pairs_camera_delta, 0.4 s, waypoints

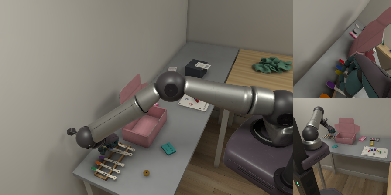R -174 232 1056, 3 78 63, 40 -59 70, 2, tips 18 34 107, 19 57 108, 6 44 64, -10 41 57, -22 41 52. Base. Camera 840, -5 -80 -59

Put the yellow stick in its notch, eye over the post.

position x=+2 y=-1 z=-14 rotation rx=+0.2 ry=+1.0 rz=+1.2 grip=-2 thumb thumb_x=+1 thumb_y=+5 thumb_z=-2 index index_x=+1 index_y=-4 index_z=-2 middle middle_x=+0 middle_y=+1 middle_z=-1 ring ring_x=-1 ring_y=+1 ring_z=-1 little little_x=+0 little_y=+0 little_z=+0 | base forward=+0 left=+0 turn_left=+0.0
